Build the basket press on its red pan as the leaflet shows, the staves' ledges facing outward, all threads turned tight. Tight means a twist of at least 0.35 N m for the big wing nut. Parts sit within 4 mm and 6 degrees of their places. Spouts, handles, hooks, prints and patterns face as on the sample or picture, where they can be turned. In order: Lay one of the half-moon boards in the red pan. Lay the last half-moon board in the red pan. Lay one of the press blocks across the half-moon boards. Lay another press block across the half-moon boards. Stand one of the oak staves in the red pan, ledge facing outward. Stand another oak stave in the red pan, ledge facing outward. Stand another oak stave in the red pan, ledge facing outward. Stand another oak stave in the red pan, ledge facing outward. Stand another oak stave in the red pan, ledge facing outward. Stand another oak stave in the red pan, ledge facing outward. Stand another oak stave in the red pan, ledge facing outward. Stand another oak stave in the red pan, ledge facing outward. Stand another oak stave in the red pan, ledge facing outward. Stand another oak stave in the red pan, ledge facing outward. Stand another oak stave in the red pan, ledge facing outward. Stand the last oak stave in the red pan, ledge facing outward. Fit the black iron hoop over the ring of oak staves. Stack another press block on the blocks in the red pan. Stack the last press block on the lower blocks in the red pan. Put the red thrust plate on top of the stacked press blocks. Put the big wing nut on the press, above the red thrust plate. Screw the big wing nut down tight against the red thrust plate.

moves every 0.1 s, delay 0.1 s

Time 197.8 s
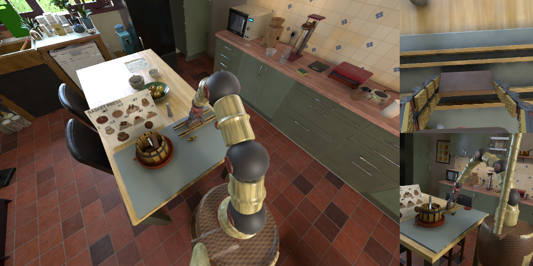C555 R488717422487597520582500557099e518572340

hold
hold
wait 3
R501491499
R501483498
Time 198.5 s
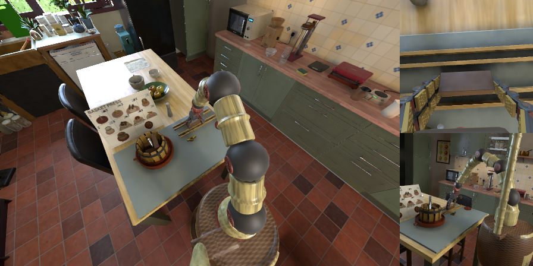C555 R488717422487597520582500557099e518571339

R504472494496501498500
R509468484491502494500
R517472470483503489500
R524481457474504484500
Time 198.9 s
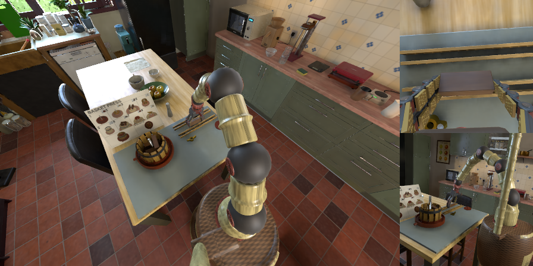C555 R490707417492599512583500556099e518565335

R528491450469505481500
R529497449468506480500
R529503448467506480500
R528506449468506482500
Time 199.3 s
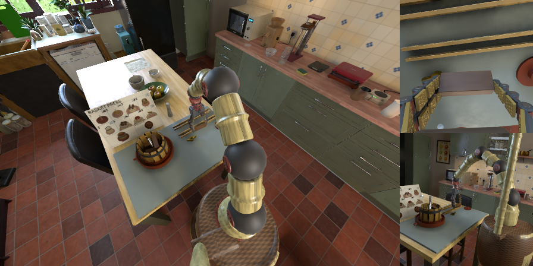C555 R502704398517594470587500550099e515572342

R525511456472505485500
R520514465478504489500
R512515477486502493500
R506513489493501497500
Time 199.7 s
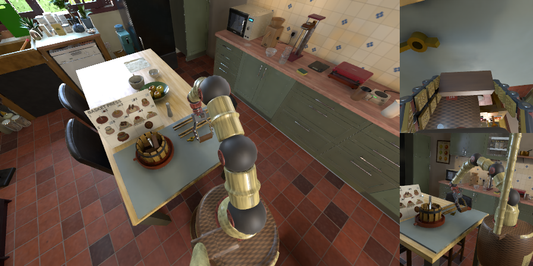C555 R511709381530573438590500544099e513586351

R502507496498500499500
R502502498
hold
hold
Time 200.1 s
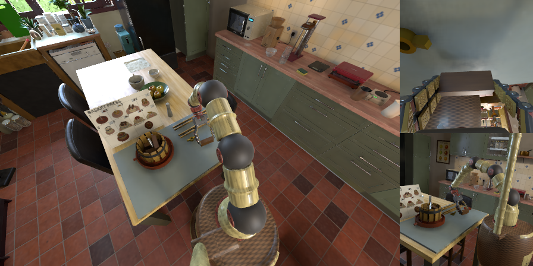C555 R512712380532570436590500544099e512588352

R500502499501500500500
R499505499
R500507499501499500500
R501508499
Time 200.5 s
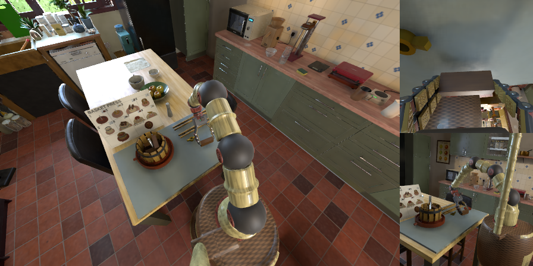C555 R511714380532570437590499544099e512589353

R501508499
R501506499
R501503499
R501500499
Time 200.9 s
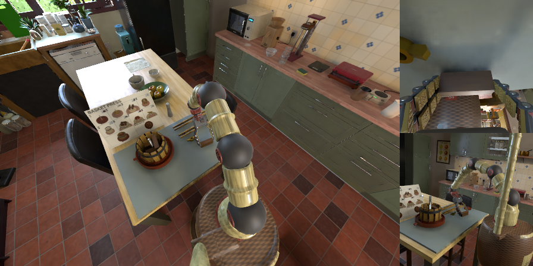C555 R511717380532571437590499545099e511591353

hold
hold
Re499502505
hold
